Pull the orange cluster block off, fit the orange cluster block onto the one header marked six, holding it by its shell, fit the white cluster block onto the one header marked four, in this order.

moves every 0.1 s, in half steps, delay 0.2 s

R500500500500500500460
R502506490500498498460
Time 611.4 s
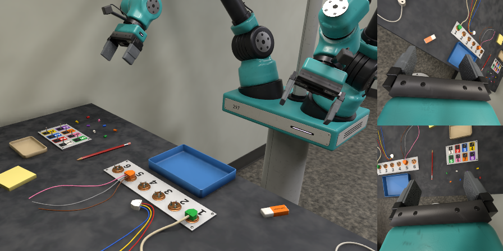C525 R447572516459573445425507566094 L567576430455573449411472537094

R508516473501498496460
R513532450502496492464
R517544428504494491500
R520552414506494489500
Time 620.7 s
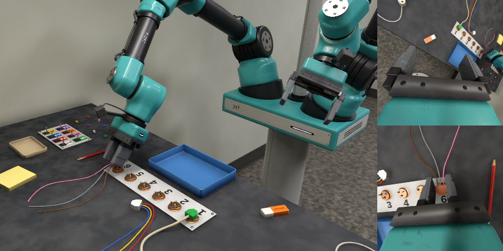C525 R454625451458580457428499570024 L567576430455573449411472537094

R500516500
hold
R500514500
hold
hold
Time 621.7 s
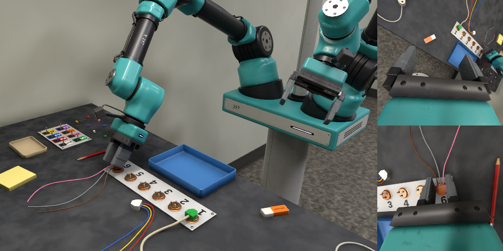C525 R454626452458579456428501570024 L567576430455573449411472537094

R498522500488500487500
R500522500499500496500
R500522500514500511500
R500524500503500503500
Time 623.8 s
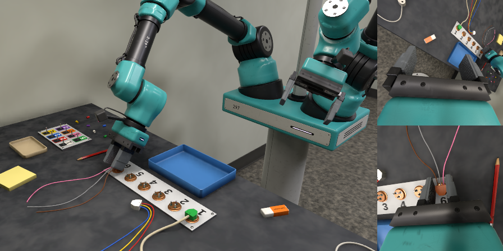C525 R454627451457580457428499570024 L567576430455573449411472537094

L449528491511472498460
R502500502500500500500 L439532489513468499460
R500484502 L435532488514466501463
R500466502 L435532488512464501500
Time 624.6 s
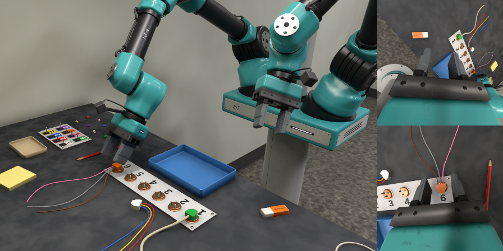C525 R453619454457580457428499570044 L544588426479582447405470491036

R484450585 L435532490512466501500
R484450587 L435532490512466501500
R484450585 L435534490515466499500
R485452581 L435534490515464499500
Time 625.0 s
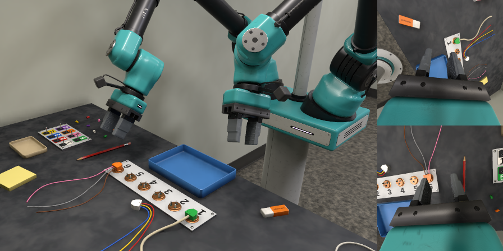C525 R450607470457580457428499570044 L529595423493588452411472463036

R488464565 L433534490512464501500
R493476543 L434532492512464501500
R496490520 L434532492514466501500
L434532492514466501500
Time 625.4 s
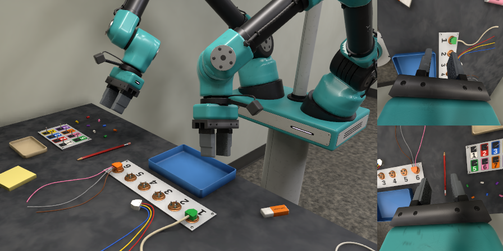C525 R447598485457580457428499570044 L515603421505592462425478437036

R500500500 L433534490513464499500
L432534492513466499500
L432534492514466501500
L435532490512464501500
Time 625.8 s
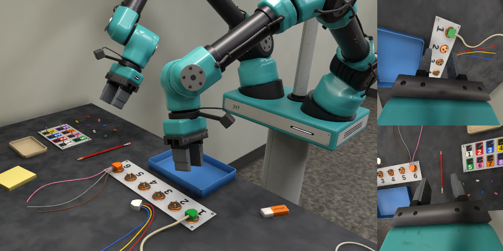C525 R447597487457580457428499570044 L500610419515595474445486418036

L435532490512466501500
L436532493512468501500
L446526495510472500500
L458522497508478500500
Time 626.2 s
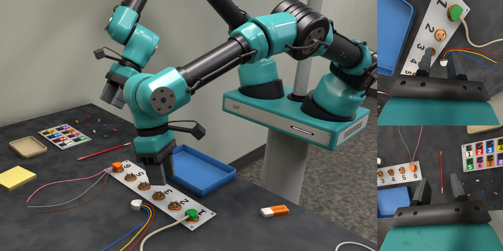C525 R447597487457580457428499570044 L486617417519597489469495405036

L476512497504488501500
hold
L498498498
hold
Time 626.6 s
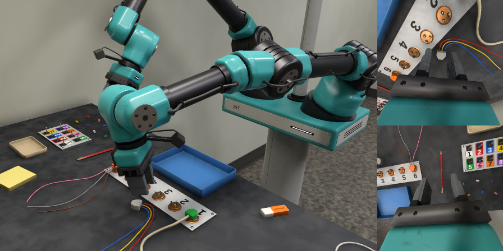C525 R447597487457580457428499570044 L478620416521598497482500402036

hold
L499518496
L496534491
L496538491
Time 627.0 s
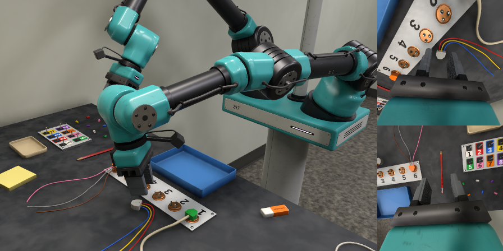C525 R447597487457580457428499570044 L478621416520598496482500402036

L499530494
L500528498
L500524500
L498514500
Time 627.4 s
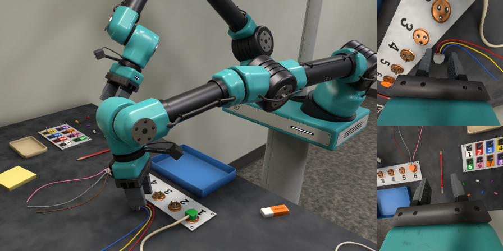C525 R447597487457580457428499570044 L478628414521598496482500402036

hold
hold
hold
L502500500500500500474
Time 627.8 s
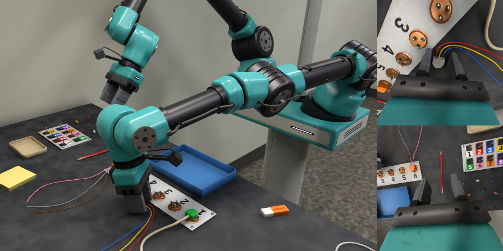C525 R447597487457580457428499570044 L478631414520598496482500402036

hold
L502500500
hold
hold
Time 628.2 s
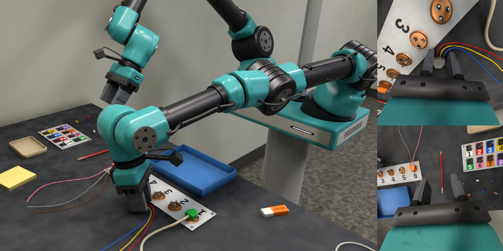C525 R447597487457580457428499570044 L478631415520598496482500402025

hold
L500490500500506500500
L500478500500514500500
L498474500500524500500
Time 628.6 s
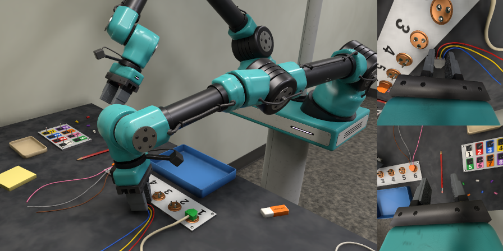C525 R447597487457580457428499570044 L478631415520598496481500402025

L500482500500534500500
L500482498500538500500
L500482498500538500500
L498484500500538500500
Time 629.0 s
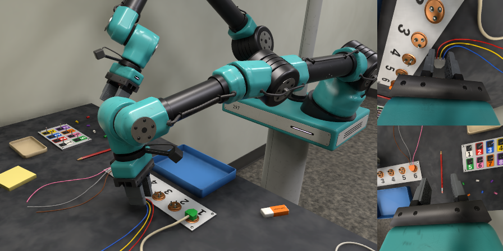C525 R447597487457580457428499570044 L478626415519598492462500408025

L498484500500538500500
L498484500500538500500
L498484502498538502500
L499488504500538502500
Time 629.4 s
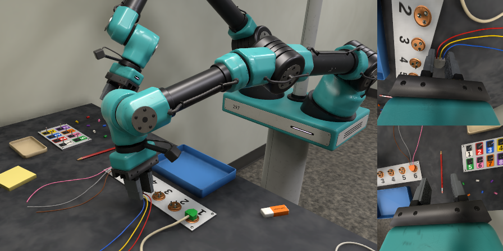C525 R447597487457580457428499570044 L478623414516598487436500423025

L499490506500538500500
L499492506500536500500
L496490507500538500500
L498494508500538500500
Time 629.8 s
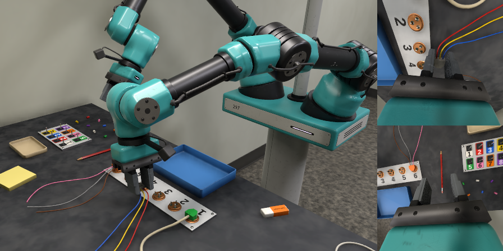C525 R447597487457580457428499570044 L477620415511598482417500445025

L498494512500538500500
L497496514500538500500
L497498516500538500500
L497498516500538502500
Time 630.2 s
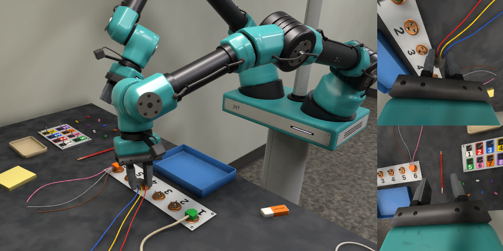C525 R447597487457580457428499570044 L477618417506598480404500471025

L497500516500538500500
L497500516500538500500
L496498518500538500500
L498498518500538500500
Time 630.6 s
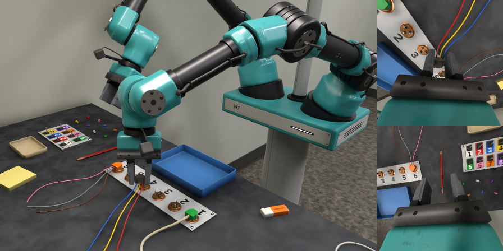C525 R447597487457580457428499570044 L476618421500598479400500499025

L498500518500538500500
L497500516500538502500
L497500516500538500500
L497500516500538500500
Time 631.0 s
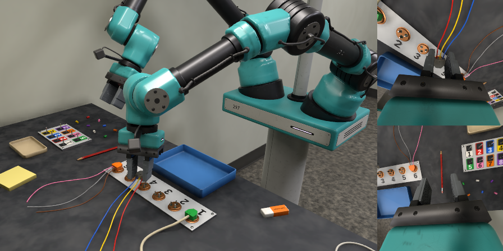C525 R447597487457580457428499570044 L475618425494598479404500528025

L496500518500538500500
L499500516500538500500
L499504514500536500500
L498512512500528500500
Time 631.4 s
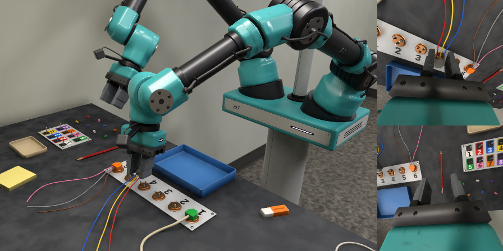C525 R447597487457580457428499570044 L474618428488598482416500555025

L498518510500518500500
L499524506
L500524502500502500500
L500516500
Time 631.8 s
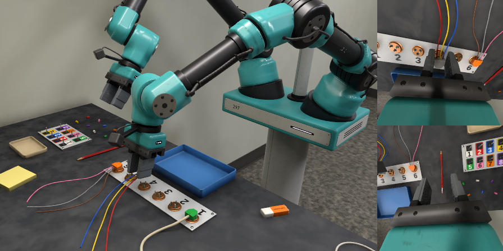C525 R447597487457580457428499570044 L474622431485598484428500569025

L500504500
hold
hold
L500506500
L500512500
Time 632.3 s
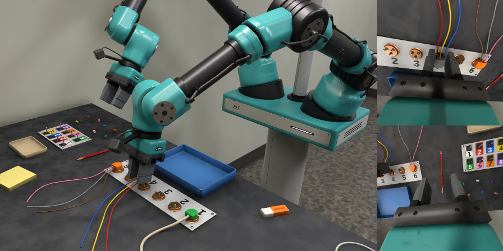C525 R447597487457580457428499570044 L474624431485598484428500570025

L502514498
L502512498
L500514500
L500518500500500500500
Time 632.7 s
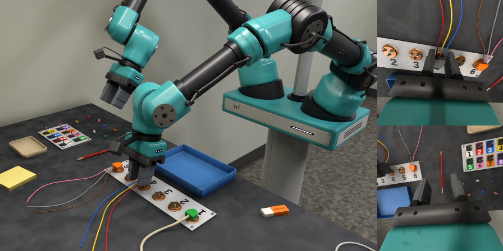C525 R447597487457580457428499570044 L474626431485598484428500570025

hold
hold
L500518500495498495500
L500522500491498492500
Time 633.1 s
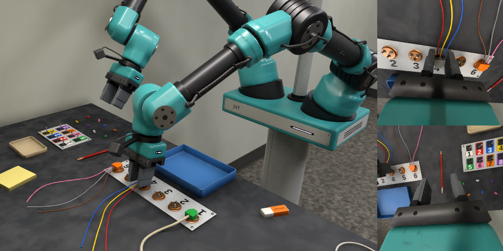C525 R447597487457580457428499570044 L474626431485598484429500570025

L500522500503498503500
L500522500515498515500
L502522500503500503500
L502522500486500487500
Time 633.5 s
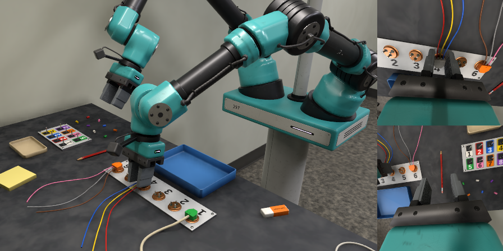C525 R447597487457580457428499570044 L474627431482598487429497570025

L500524500497498497500
L500524502514498513500
L500524500503500503500
L502524500486500487500
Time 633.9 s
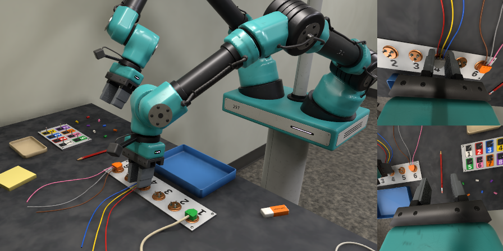C525 R447597487457580457428499570044 L474627431482598487429496570025

L500526500497498497500
L500526502514498513500
L500526500503500503500
L502526500486500487500
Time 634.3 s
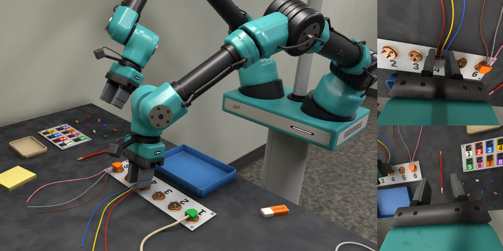C525 R447597487457580457428499570044 L474627431484598485429499570024

L500528500493498494500
L500528502508500510500
L500530500507500508500
L500528500498498500500
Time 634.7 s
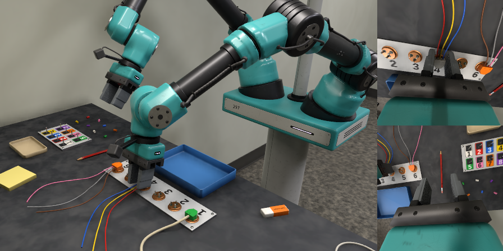C525 R447597487457580457428499570044 L474628431486598484428501570024

L500520500
L500508500500500498500
L500500500
L500494500
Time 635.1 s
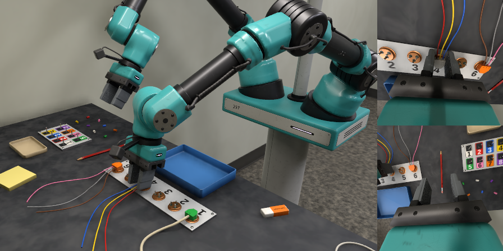C525 R447597487457580457428499570044 L474628431484598485429500570024

hold
hold
L500496500500500500520
L500498500
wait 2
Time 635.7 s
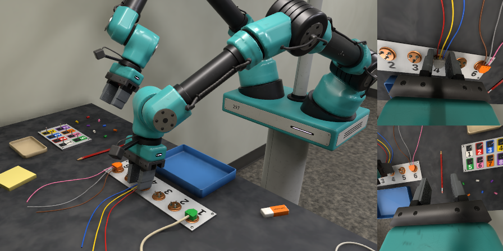C525 R447597487457580457428499570044 L474627431484597484429500570041

L502484500
L504464501
L513450497
L530448494
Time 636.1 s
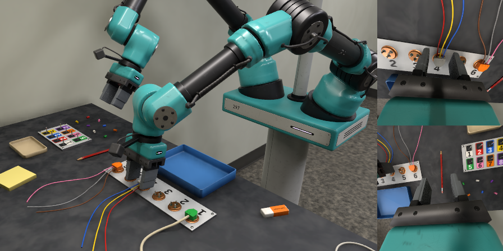C525 R447597487457580457428499570044 L475624431484598484429500570044

L553448489
L575448483
L586448479
L586448481
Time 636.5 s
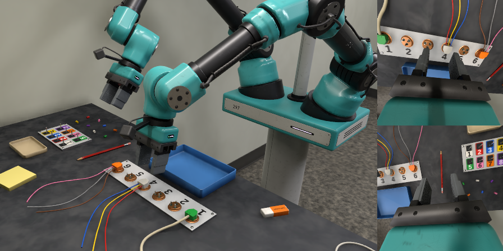C525 R447597487457580457428499570044 L486612428484597484429500570044

L583450483
L579454482
L562464487
L543474489
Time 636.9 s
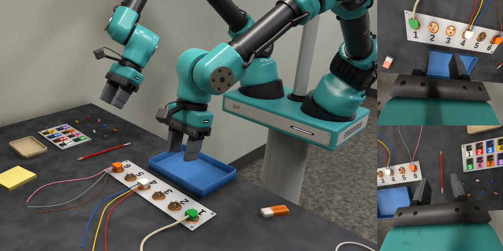C525 R447597487457580457428499570044 L504601425484597484429500570044

L520488494
hold
hold
L500500500
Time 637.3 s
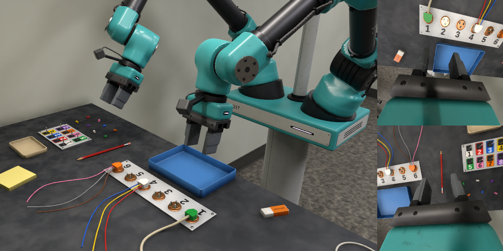C525 R447597487457580457428499570044 L509598423484598485429500570044

hold
hold
hold
hold
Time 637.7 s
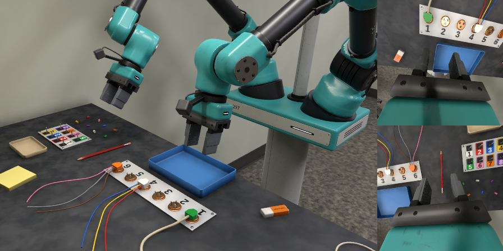C525 R447597487457580457428499570044 L510598423484598485429500570044

hold
hold
hold
hold
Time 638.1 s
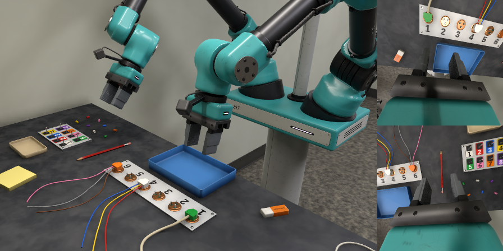C525 R447597487457580457428499570044 L509598423484598485429500570044

done
